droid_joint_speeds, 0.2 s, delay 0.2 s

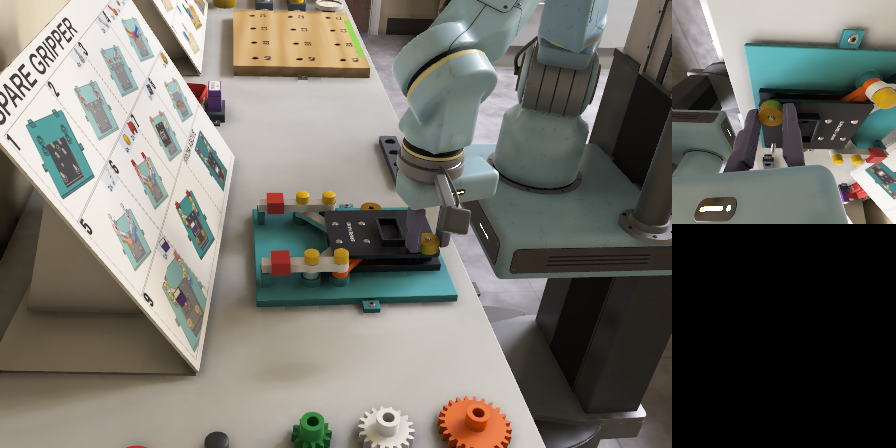R joints -64 32 -18 96 -5 63 100, 384 411 898, 0 0 -100, 97 25 0, 26. Torso joints 416. Camera 582 1030 1337, -14 -82 -55, -99 12 7

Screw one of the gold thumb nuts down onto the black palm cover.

[-0.35, 0.05, -0.53, 0.10, 0.32, 0.02, 1.52, 0.77, 0.000]
